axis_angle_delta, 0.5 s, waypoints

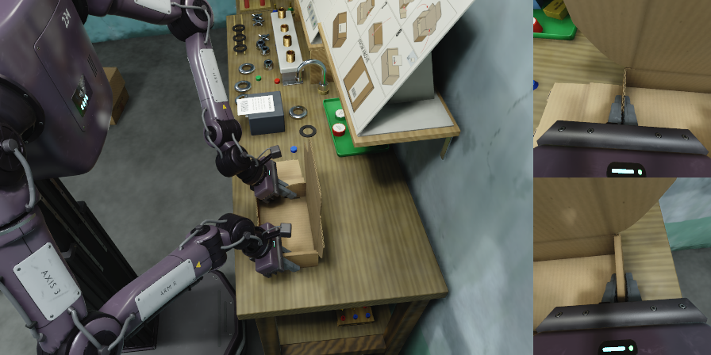R 450 -105 20, 57 -1 -82, -2 -100 -1, 14. L 469 104 25, 67 0 -75, -1 -100 -1, 3. Base. Camera 416 -567 916, -1 64 -77, 99 -8 -8

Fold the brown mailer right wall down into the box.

right position: 0.1 -0.2 0.2; rotation: -0.51 -0.86 0.04 0.9; gripper: 0.8
left position: -1.1 -0.1 2.5; rotation: 0.66 -0.75 -0.01 0.7; gripper: 2.2
base: 0.0 0.0 0.0
